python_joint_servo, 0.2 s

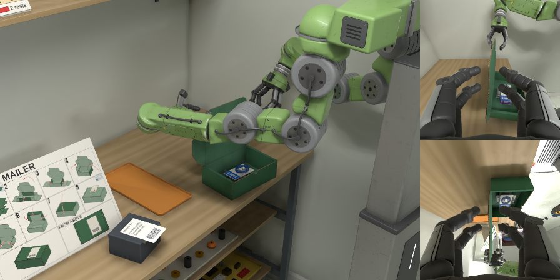R joints 15 12 43 48 91 -138 -130, 573 -178 208, 4 60 -80, -100 3 -2, 34, tips 19 -25 147, 18 25 147, -18 24 146, -18 -24 146. L joints 20 6 64 16 115 -126 34, 573 130 274, 12 -94 -32, -99 -12 -3, 33, tips 18 24 147, 18 -25 147, -18 -25 147, -18 25 146. Torso joints 796. Base. Camera -657 1293 1091, 63 -62 -47, -69 -72 3
right.servo_j([0.268, 0.210, 0.756, 0.844, 1.590, -2.409, -2.276])
right.gripper.move(0.034)
right.move_thumb(0.019, -0.025, 0.147)
right.move_index(0.018, 0.025, 0.147)
right.move_middle(-0.018, 0.024, 0.146)
right.move_ring(-0.018, -0.024, 0.146)
left.servo_j([0.351, 0.108, 1.118, 0.274, 2.001, -2.194, 0.598])
left.gripper.move(0.033)
left.move_thumb(0.018, 0.024, 0.147)
left.move_index(0.018, -0.025, 0.147)
left.move_middle(-0.018, -0.025, 0.147)
left.move_ring(-0.018, 0.025, 0.146)
torso.move(0.796)
base.move(0.000, 0.000, 0.000)

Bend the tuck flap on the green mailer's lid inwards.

left.servo_j([0.338, 0.101, 1.116, 0.282, 1.991, -2.175, 0.591])
left.gripper.move(0.031)
left.move_thumb(0.018, 0.022, 0.147)
left.move_index(0.018, -0.022, 0.147)
left.move_middle(-0.018, -0.022, 0.147)
left.move_ring(-0.018, 0.022, 0.147)
